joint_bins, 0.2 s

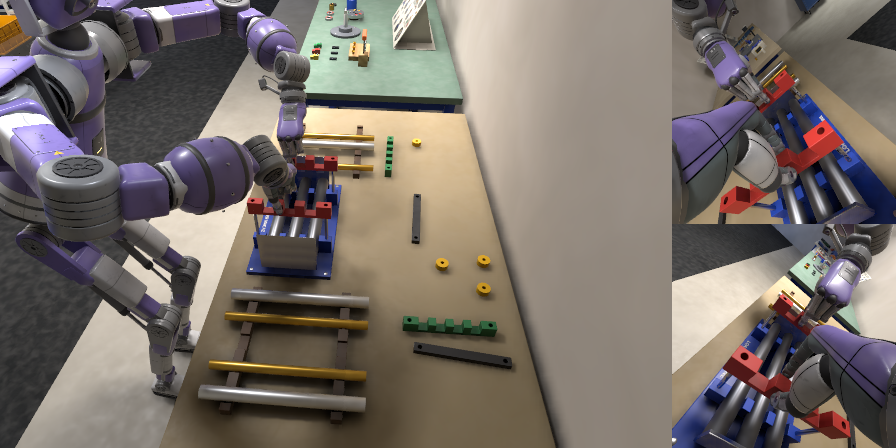R joints 118 46 -106 99 118 -46 -53, 485 -88 151, 6 1 -100, 0 100 1, 6, tips 16 31 124, 16 60 125, 7 45 63, -10 43 56. L joints 113 49 -100 102 112 -47 -51, 484 92 152, 10 -2 -99, 1 100 -2, 5, tips 15 -33 124, 16 -62 125, 7 -45 63, -10 -43 56. Torso joints 445. Base. Camera 671 -819 784, -6 73 -68, 100 8 0

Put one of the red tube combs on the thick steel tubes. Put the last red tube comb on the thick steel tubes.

126 128 128 127 127 129 127 0 128 128 128 128 128 128 128 128 128 128 128 128 126 127 128 126 128 129 126 0 128 128 128 128 128 128 128 128 128 128 128 128 128 128 128 128
